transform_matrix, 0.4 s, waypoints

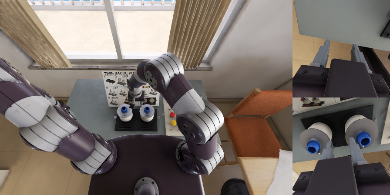R 381 60 187, 0 0 -100, 0 -100 0, 40. L 274 466 214, -1 -1 -100, 2 -100 1, 54. Base. Head 0 58. Camera 11 3 863, 53 0 -85, 0 -100 0
right matrix: 1.000 0.002 0.003 0.381 0.002 -1.000 -0.002 0.060 0.003 0.002 -1.000 0.187; gripper: 0.040
left matrix: 1.000 0.024 -0.006 0.274 0.024 -1.000 -0.012 0.466 -0.006 0.012 -1.000 0.214; gripper: 0.054
base: 0.000 0.000 0.000
head: 0.001 1.014

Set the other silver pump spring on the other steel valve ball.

right matrix: 1.000 0.000 0.001 0.405 0.000 -1.000 -0.011 -0.087 0.001 0.011 -1.000 0.170
left matrix: 1.000 0.024 -0.005 0.274 0.024 -1.000 -0.011 0.467 -0.006 0.011 -1.000 0.214
